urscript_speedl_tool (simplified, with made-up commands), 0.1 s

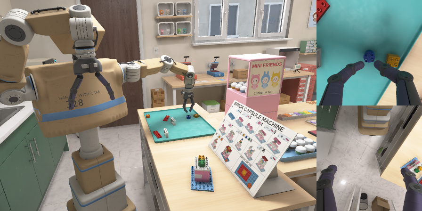R -238 210 689, 0 100 0, 80 0 60, 126, tips 0 -74 146, 0 74 147. L 206 558 1471, -1 100 0, 82 1 57, 18, tips 0 18 146, 0 -18 146. Base. Camera 629, -1 33 94, 100 4 0

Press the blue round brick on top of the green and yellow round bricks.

right: speedl(in_tool([0.000, 0.000, 0.000, 0.00, 0.00, 0.00]), a=5)
right: rq_move(0)
right: set_thumb([0.000, 0.000, 0.000])
right: set_index([0.000, 0.000, 0.000])
left: speedl(in_tool([0.006, -0.001, 0.007, 0.00, 0.00, 0.00]), a=5)
left: rq_move(217)
left: set_thumb([0.000, 0.000, 0.000])
left: set_index([0.000, 0.000, 0.000])
set_base([0.000, 0.000, 0.00])
